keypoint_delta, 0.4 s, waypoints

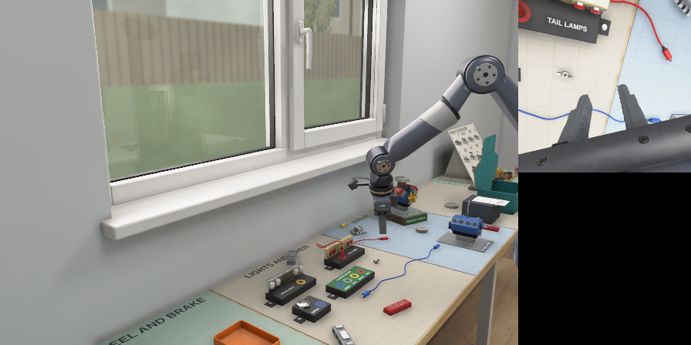R 368 457 1259, 13 96 23, 20 -26 95, 35. Base. Camera 1327, -1 22 98, 100 2 0

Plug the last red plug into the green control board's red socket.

R470522552619459497573473500 B500499500
